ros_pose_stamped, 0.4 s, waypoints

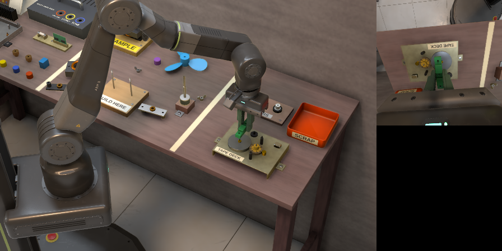R 578 -21 93, 0 -1 -100, -76 65 0, 15. Base. Camera 250 -1252 1341, 9 71 -70, 99 -15 -2
pose: {position: {x: 0.5776, y: -0.0209, z: 0.0927}, orientation: {x: 0.417, y: -0.909, z: 0.003, w: 0.003}}
gripper: {position: 0.0153}
base: {forward: 0.0000, left: 0.0000, turn_left: 0.000}

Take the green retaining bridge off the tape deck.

pose: {position: {x: 0.5312, y: 0.0519, z: 0.0789}, orientation: {x: 0.417, y: -0.909, z: 0.000, w: 0.002}}
gripper: {position: 0.0000}
